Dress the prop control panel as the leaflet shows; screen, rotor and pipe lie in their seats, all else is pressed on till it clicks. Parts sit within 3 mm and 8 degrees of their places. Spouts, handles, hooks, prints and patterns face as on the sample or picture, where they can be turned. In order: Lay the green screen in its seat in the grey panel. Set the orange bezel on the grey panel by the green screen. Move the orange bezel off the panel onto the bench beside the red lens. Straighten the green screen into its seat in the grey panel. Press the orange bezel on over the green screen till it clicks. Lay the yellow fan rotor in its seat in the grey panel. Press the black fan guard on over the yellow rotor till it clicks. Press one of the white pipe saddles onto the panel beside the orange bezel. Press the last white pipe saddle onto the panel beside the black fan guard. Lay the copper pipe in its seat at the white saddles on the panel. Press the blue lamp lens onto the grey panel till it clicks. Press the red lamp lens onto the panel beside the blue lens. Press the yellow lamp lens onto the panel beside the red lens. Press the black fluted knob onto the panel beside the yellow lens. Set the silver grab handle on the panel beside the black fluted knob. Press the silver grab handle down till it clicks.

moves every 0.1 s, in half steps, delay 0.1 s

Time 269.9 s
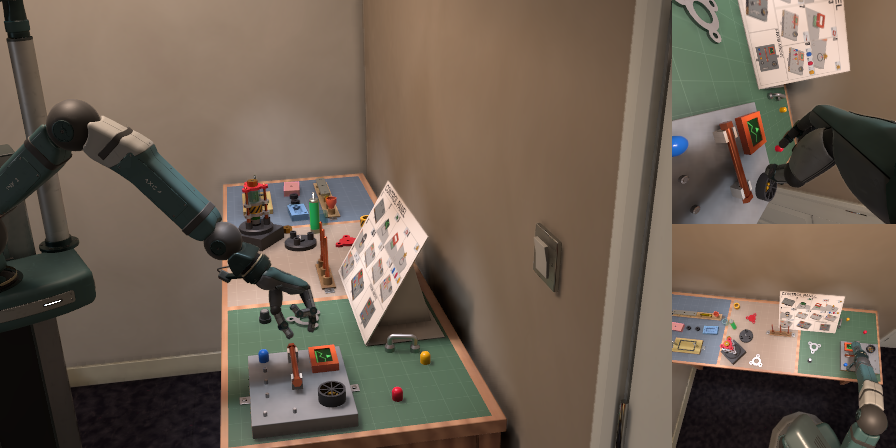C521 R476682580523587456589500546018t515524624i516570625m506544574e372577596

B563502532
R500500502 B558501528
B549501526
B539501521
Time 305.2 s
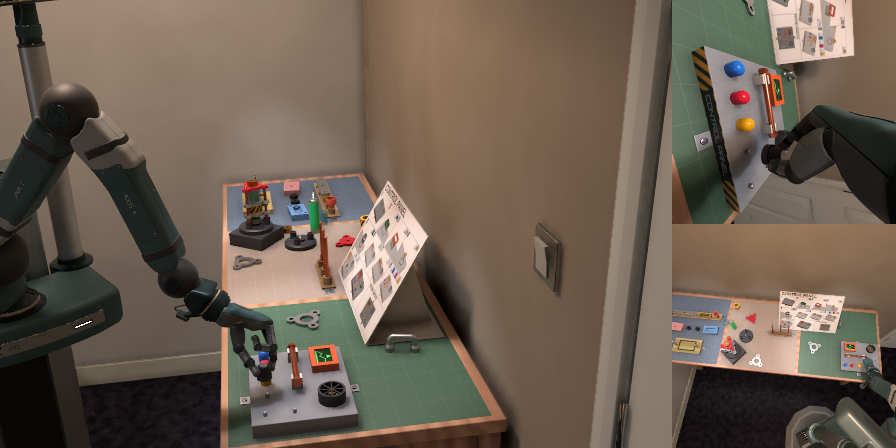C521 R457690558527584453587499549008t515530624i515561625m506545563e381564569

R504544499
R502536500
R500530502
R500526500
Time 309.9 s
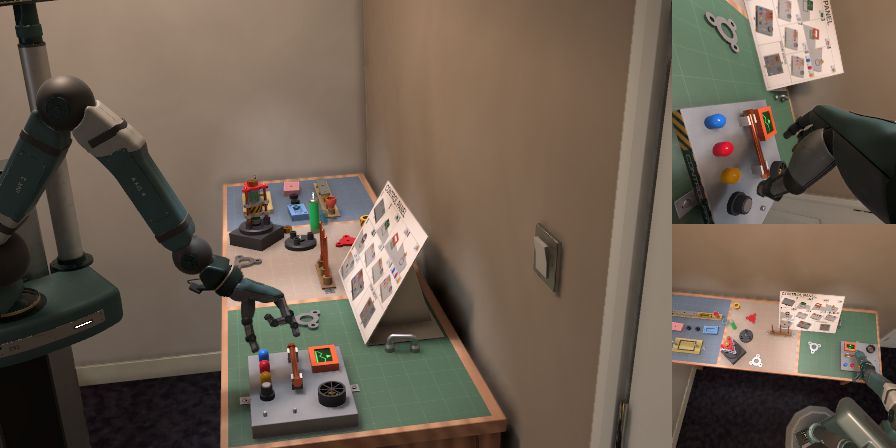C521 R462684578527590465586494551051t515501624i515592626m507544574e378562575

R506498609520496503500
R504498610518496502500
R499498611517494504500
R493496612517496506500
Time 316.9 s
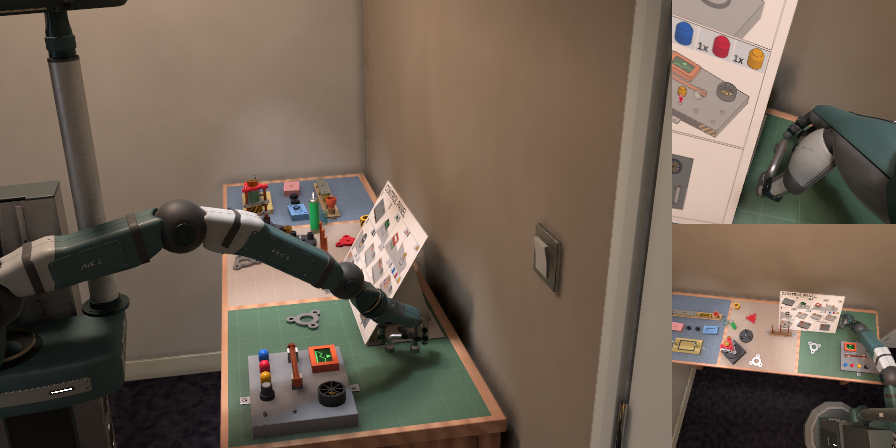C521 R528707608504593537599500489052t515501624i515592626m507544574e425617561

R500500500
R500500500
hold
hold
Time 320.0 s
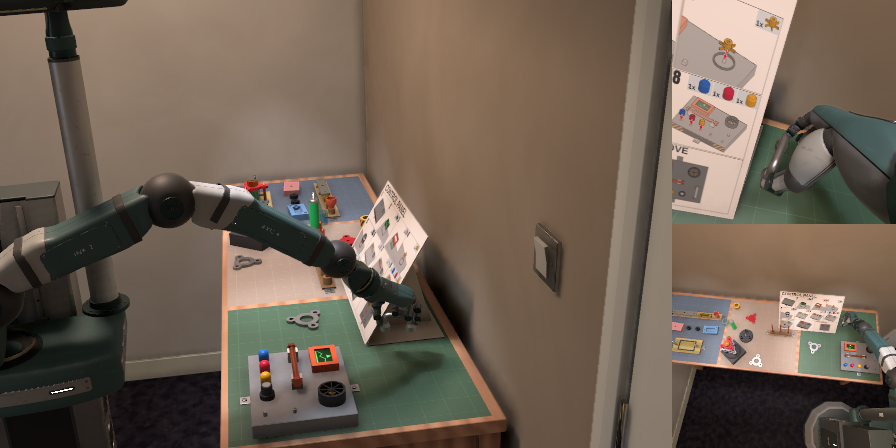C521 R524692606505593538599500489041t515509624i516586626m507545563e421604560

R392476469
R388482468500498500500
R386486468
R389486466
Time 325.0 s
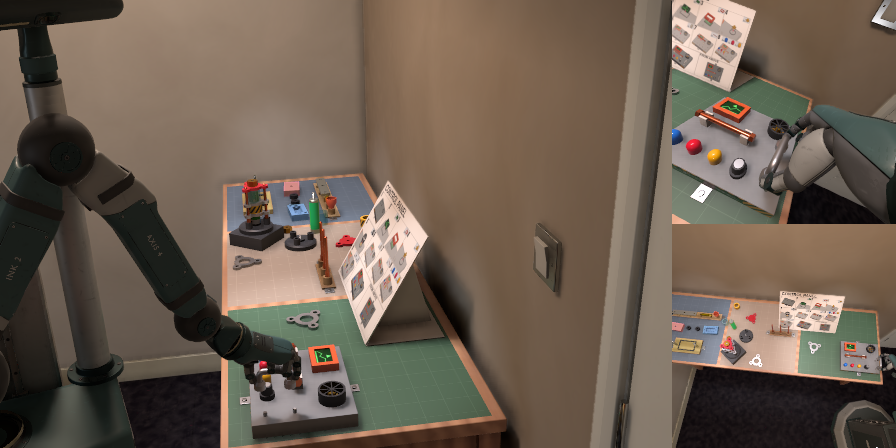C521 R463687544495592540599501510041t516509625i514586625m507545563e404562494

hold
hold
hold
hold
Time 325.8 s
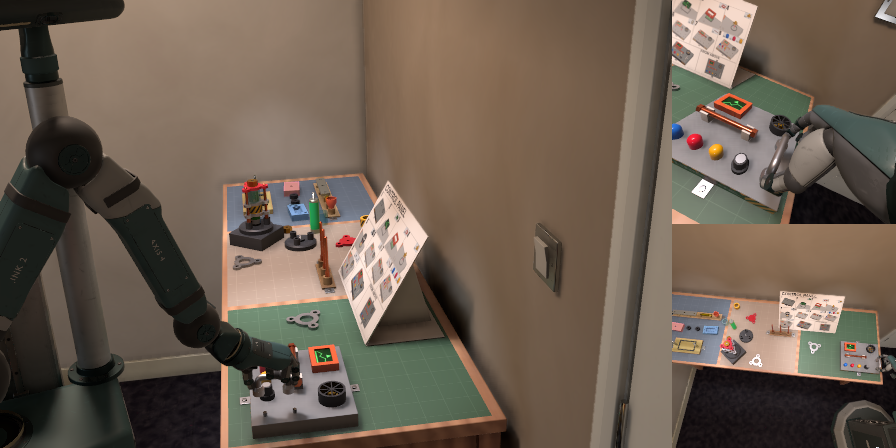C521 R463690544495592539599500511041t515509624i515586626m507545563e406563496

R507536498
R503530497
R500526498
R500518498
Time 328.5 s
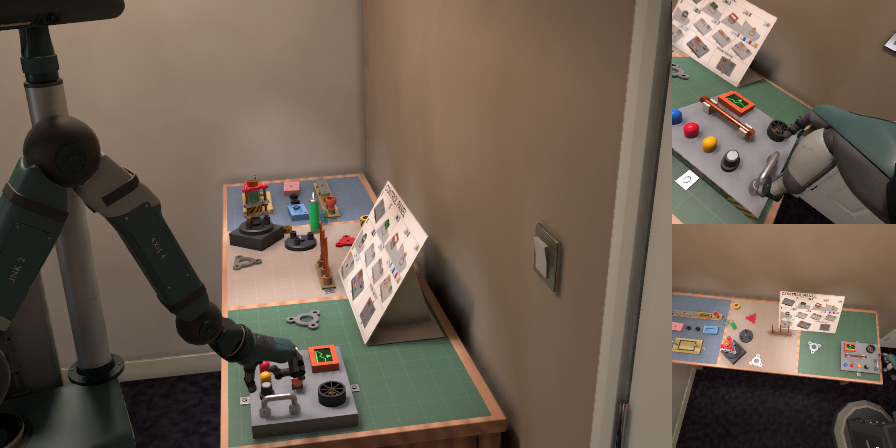C521 R464687543500596528596492527052t515501624i515593625m507544574e404562494

R495490503482472479500
R495490503482472481500
R495490503482472481500
R495492503485478484500
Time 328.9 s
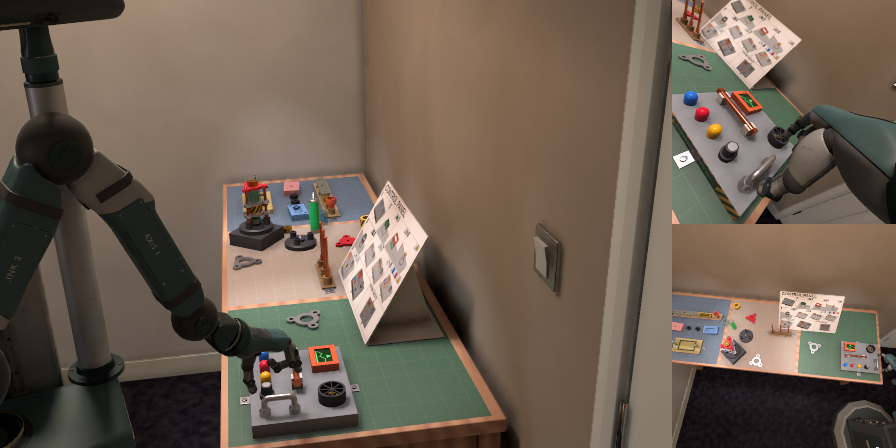C521 R464685543510598516587484547052t515501624i515593625m507544574e402561494

R495494503488484489500
R498496501493490494500
hold
hold
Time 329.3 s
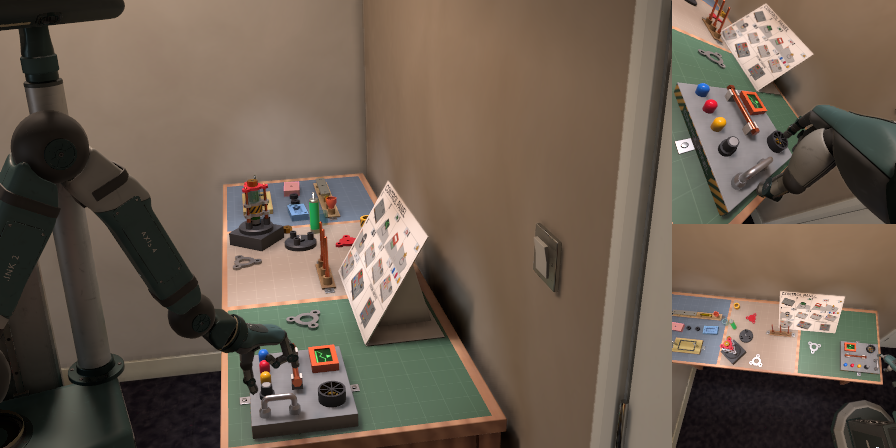C521 R464684543515598511580481557052t515501624i515593625m507544574e401560494

hold
Rt517509502i501509498m499500505
Rt545534494i503525492m498510532
Rt556560478i507535485m497553551
Rt538577459i509538476m498598530
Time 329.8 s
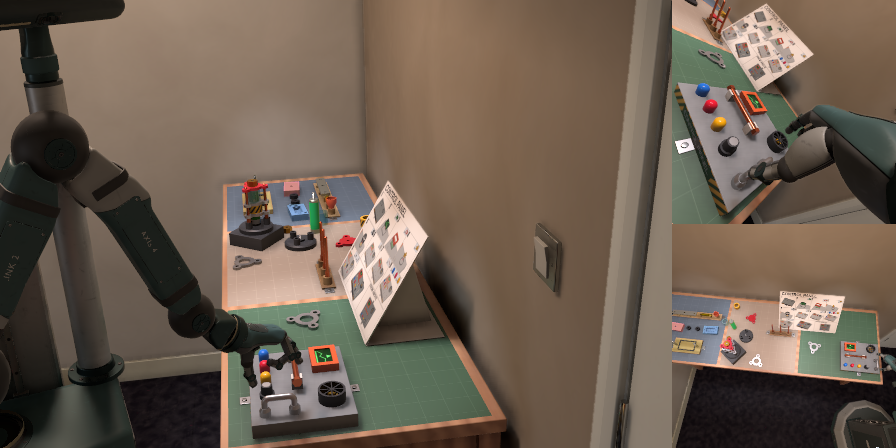C521 R464684543515598511580481557043t545519624i517609621m505546594e401560494

Rt499574454i508527480m500599496
Rt484549467i505515486m501562476
Rt490520485i502504496m501513490
Rt497502499i497490510m500492506
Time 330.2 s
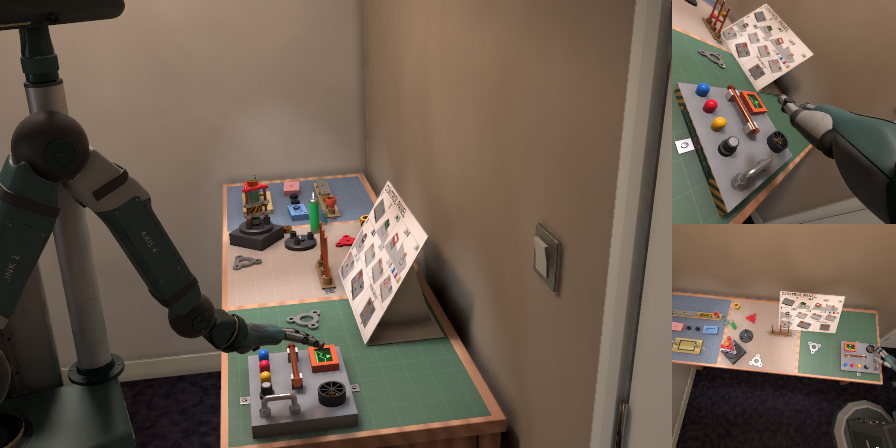C521 R464684543515598511580481557031t563600576i526641599m504650606e401560494

Rt497485511i491461526m499451520
Rt486471514i491429528m500411498
Rt474460508i495419514m502410466
Rt467458495i499446503m503444449
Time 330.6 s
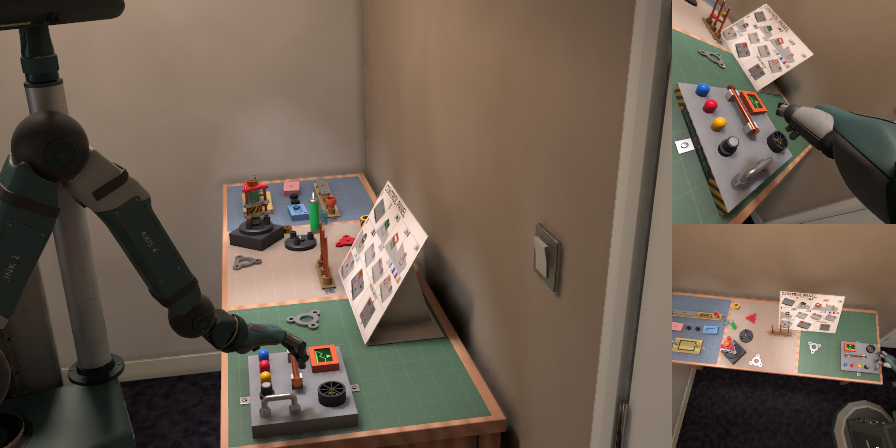C521 R464684543515598511580481557000t553582588i517592628m503578621e401560494

Ri500476497m502482464
Rt485482494i500495499
Rt493493498i500497499m500499496
R500502500t496496498i501494498
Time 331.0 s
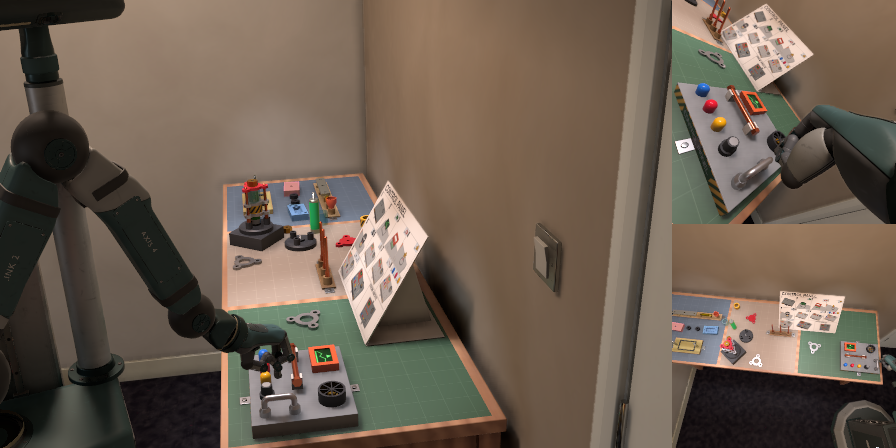C521 R464684543515598511580481557000t524547582i517554626m506544575e401560494

R500510500t498498499
R500518500
R500522500i500499500
R498522500
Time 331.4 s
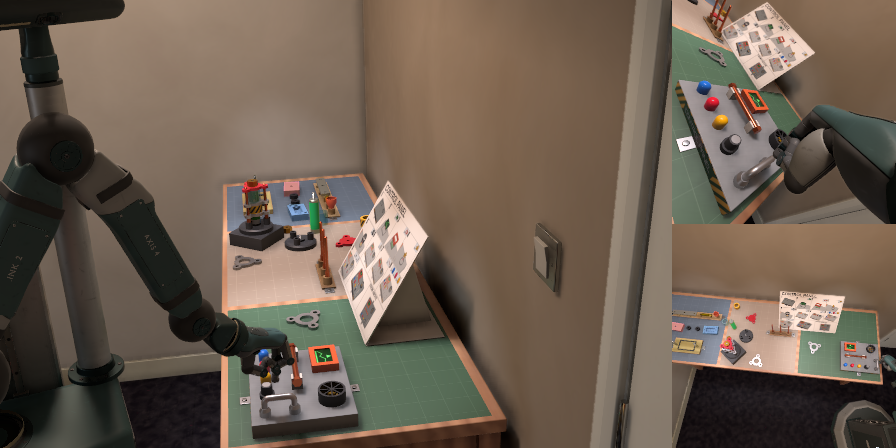C521 R464687543515598511580481557000t521544580i517548624m506543574e402561495

R498514500
hold
hold
hold
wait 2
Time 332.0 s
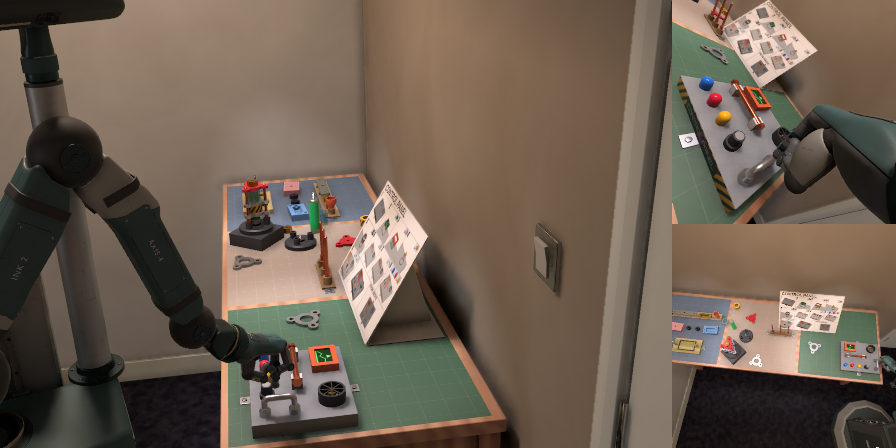C521 R464689543515598511580481557000t521544580i517548625m506543574e404563496

hold
R502512499
R502524499
R500530498
R497528497
R495526497
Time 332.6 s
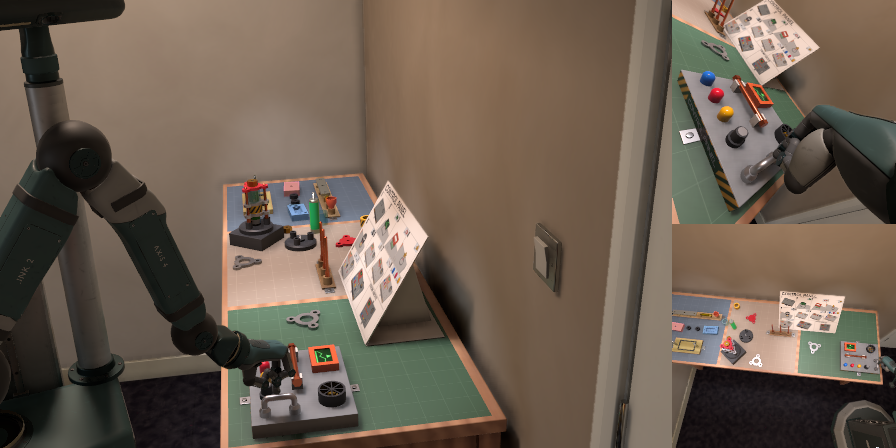C521 R464693543515598511580481557000t521544580i517548625m506543574e407565498

R493534494500500502500
R495542497
R493550494
R491550494497500505500
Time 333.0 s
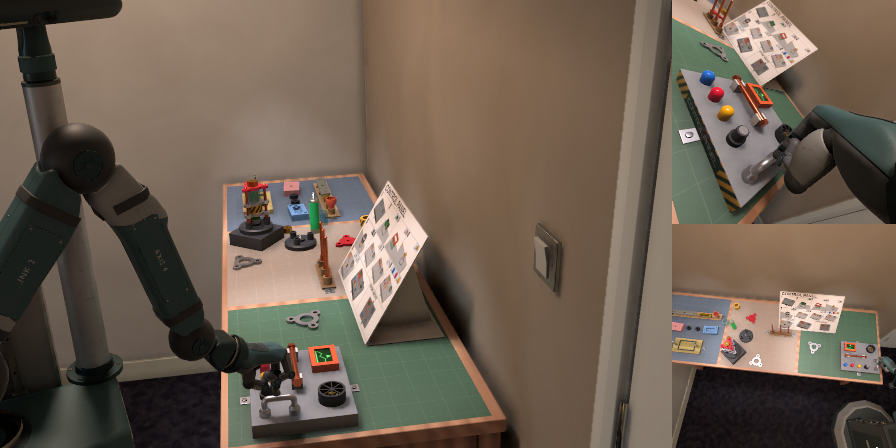C521 R464693543518598512580478556000t521544580i517547624m506543574e408566499

Ri500501500
Ri500501500
hold
Ri500501500
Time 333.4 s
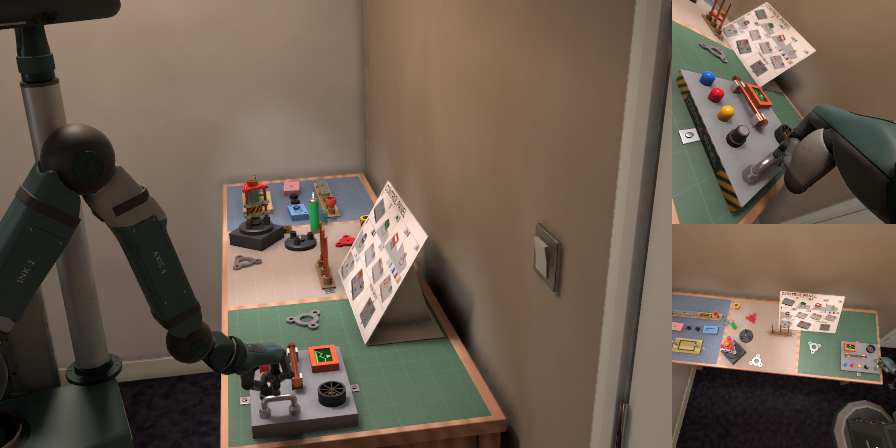C521 R464693543519597513579477556000t521544580i517549625m506543574e409566499

R495552497i499503501
R495550497i500498500
R497538497i499503501
R499524498i500501500
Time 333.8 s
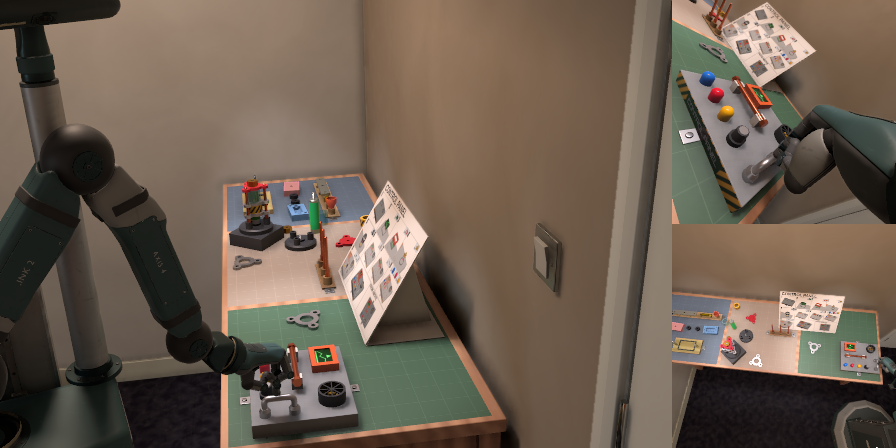C521 R463693543519597513579477556000t521544580i517549625m506543574e409567499

R502510500i500498499
R504494501i500499500
R501480502i500502501
R500472502i500498499
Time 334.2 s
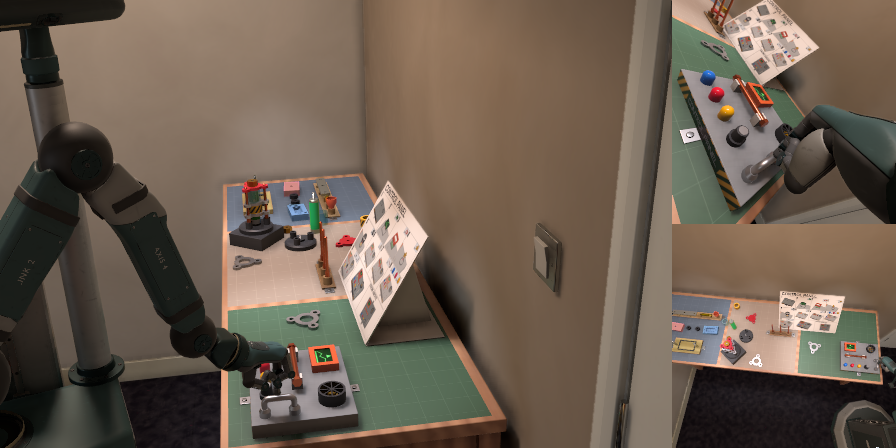C521 R464693543516598511580481557000t521544580i517549625m506543574e407566498

R498480501i500498499
R498492500
Ri500499500
Ri500498500
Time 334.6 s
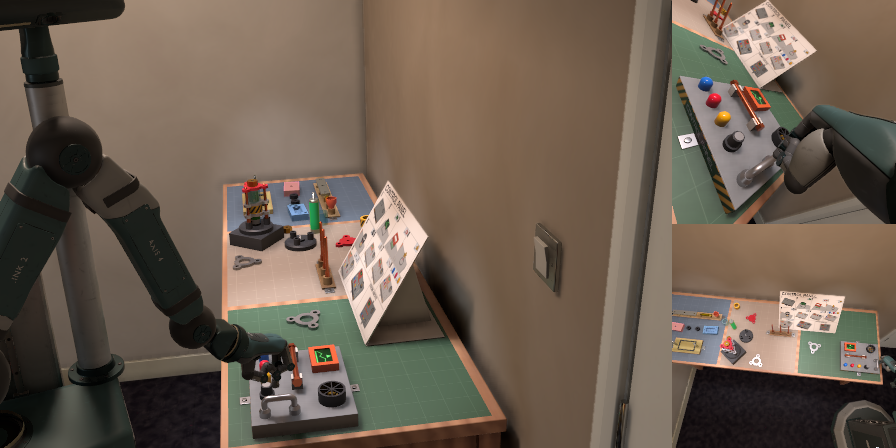C521 R464689543515598511580481557000t521544580i517548624m506543574e404563496

Ri500499500
Ri500501500
hold
hold
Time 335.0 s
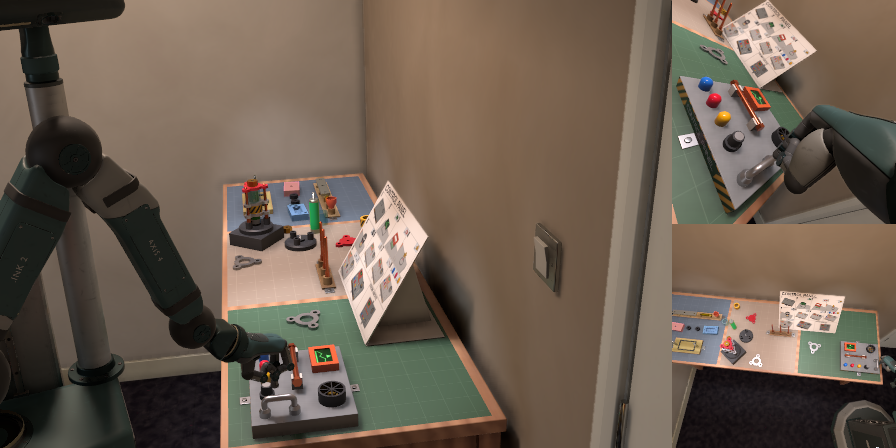C521 R464689543515598511580481557000t521544580i517546624m506543574e404563496

R500480500i500502501
R503458503i500502501
R511434507
R517420513
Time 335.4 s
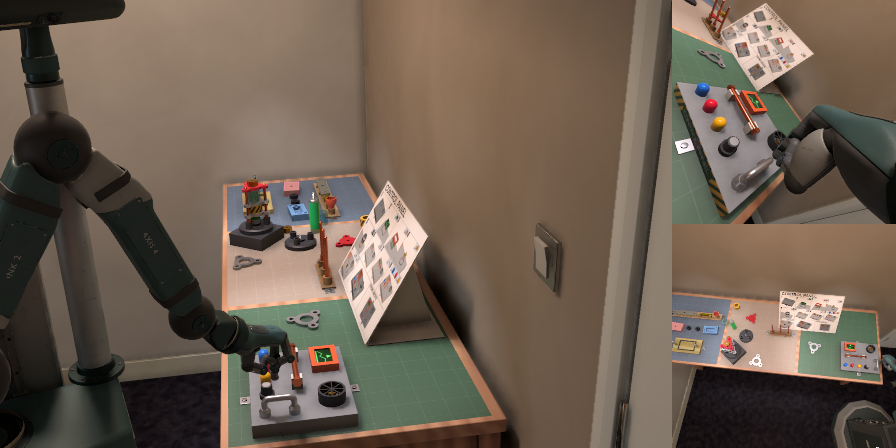C521 R464683543515598511580481557000t521544580i518547624m506543574e401561494

R523414516
R522416518
R519432515
R514450512
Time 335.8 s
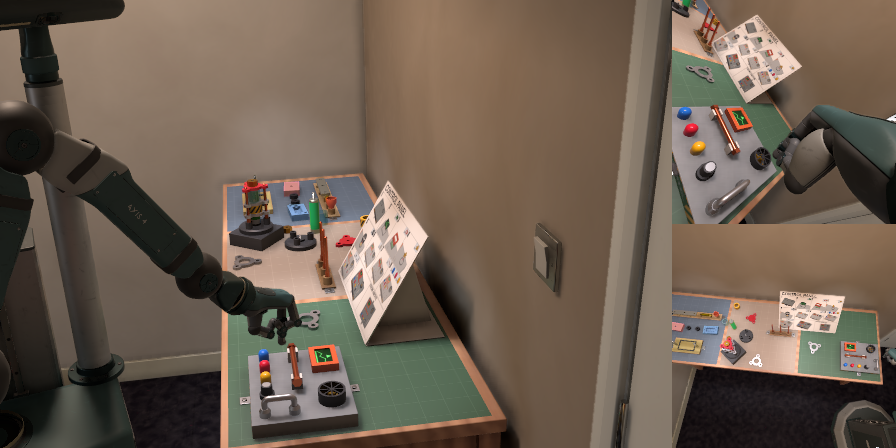C521 R469666547515598511580481557000t521544580i518547624m506543574e392555487

R509474506
hold
R500500500
hold
hold
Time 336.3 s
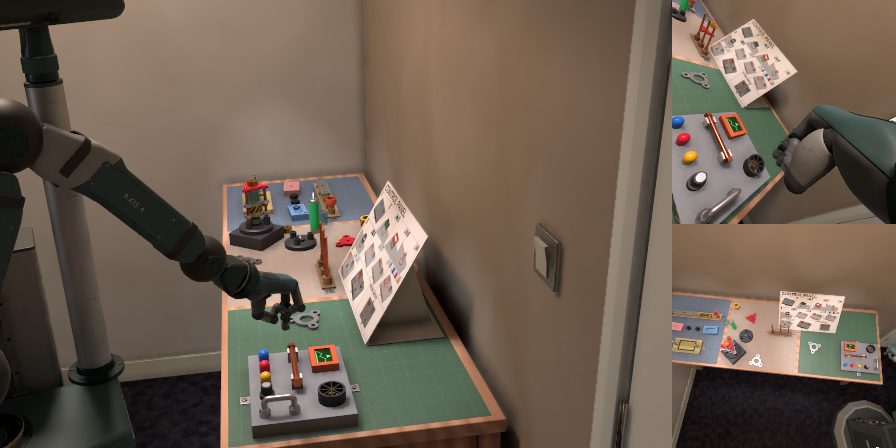C521 R470662548515598511580481557000t521544580i518547624m506543574e389554486

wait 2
Rt500501502i499503501m500500501
Rt499499515i498518504m500501511
Rt497483537i500537504m499512532
Rt495455541i502547500m498542547
Rt496448528i504541496m498555539
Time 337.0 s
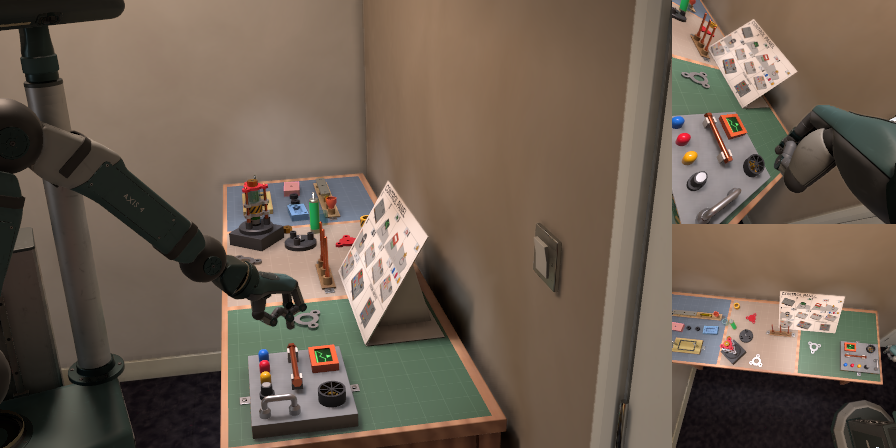C521 R470662548515598511580481557000t520543596i516564628m506544587e389554486

Rm499545519
Rt499480498i503514496m500525502
Rt499492498m500513499
hold
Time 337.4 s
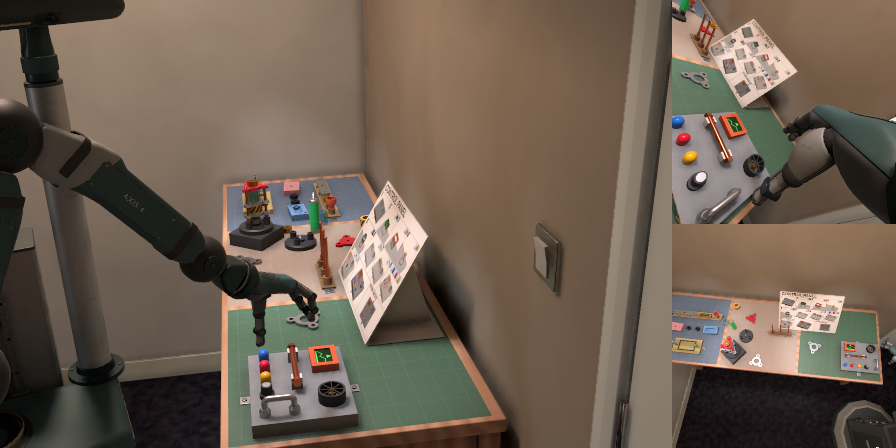C521 R470662548515598511580481557093t516492624i520602625m504598626e389554486

Rm500505500
hold
hold
hold
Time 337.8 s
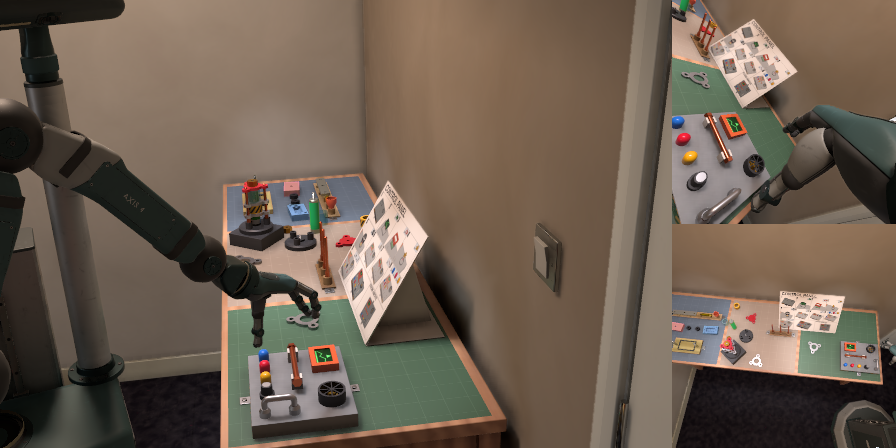C521 R470662548515598511580481557096t515488623i521602626m504606625e389554486

hold
hold
hold
hold
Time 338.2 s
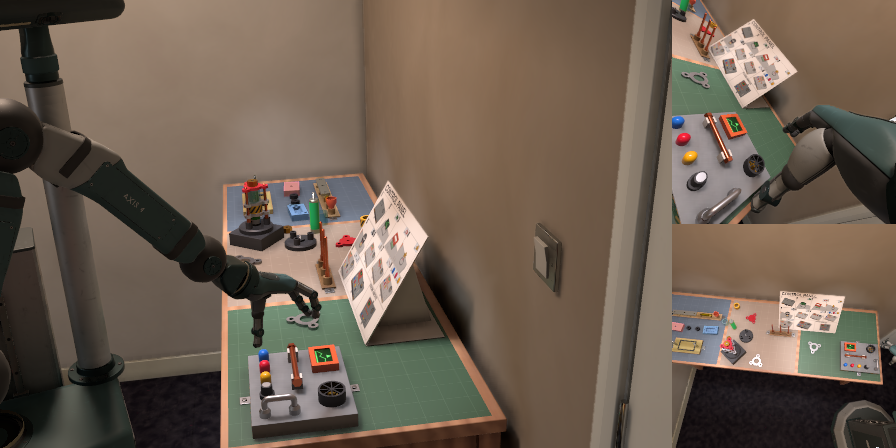C521 R470662548515598511580481557096t515488623i521602626m504606625e389554486

hold
hold
hold
hold
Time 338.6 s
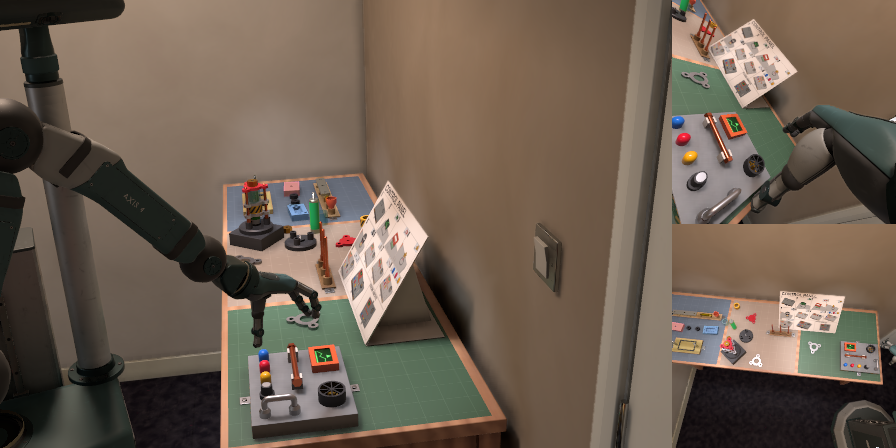C521 R470662548515598511580481557096t515488623i521602626m504606625e389554486

done
